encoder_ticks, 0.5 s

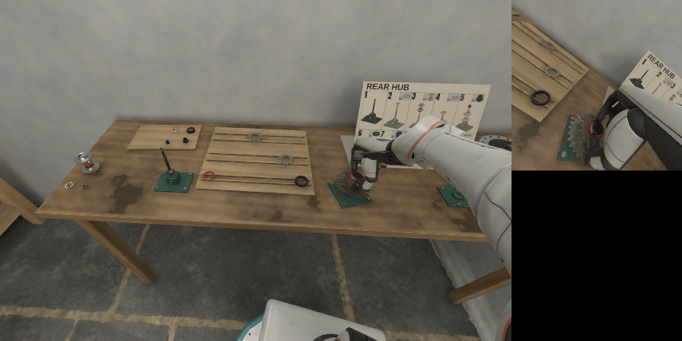R joints 10 -9 125 17 35 -48, 554 -15 78, 1 1 -100, 98 18 1, 21, tips 23 36 155, 24 93 157, 9 63 95, -14 60 84, -31 58 76. Torso joints 357. Base. Camera 18 176 604, 67 17 -72, 25 -97 0
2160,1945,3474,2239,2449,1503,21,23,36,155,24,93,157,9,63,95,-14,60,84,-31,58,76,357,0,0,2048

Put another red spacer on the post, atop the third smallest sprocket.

2161,1951,3484,2258,2430,1492,6,23,39,154,25,90,155,9,63,95,-14,60,84,-30,58,76,357,0,0,2048
